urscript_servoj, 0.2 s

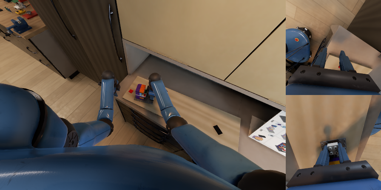R joints -29 32 61 0 -93 -58, 552 46 815, 0 0 -100, -100 5 0, 30. L joints 16 13 91 2 -100 -106, 517 332 823, 8 -2 -100, 100 0 8, 41. Torso joints 686. Base. Camera 96 16 1596, 50 12 -86, 23 -97 0
servoj([-0.5069, 0.5522, 1.0659, 0.0001, -1.6225, -1.0158]) # right
rq_move(173) # right
servoj([0.2806, 0.2328, 1.5813, 0.0405, -1.7432, -1.8459]) # left
rq_move(143) # left
set_torso([0.686])
set_base([0.000, 0.000, 0.0000])

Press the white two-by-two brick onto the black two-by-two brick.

servoj([-0.5068, 0.5555, 1.0356, 0.0003, -1.5964, -1.0163]) # right
rq_move(203) # right
servoj([0.2804, 0.2361, 1.5746, 0.0404, -1.7412, -1.8458]) # left
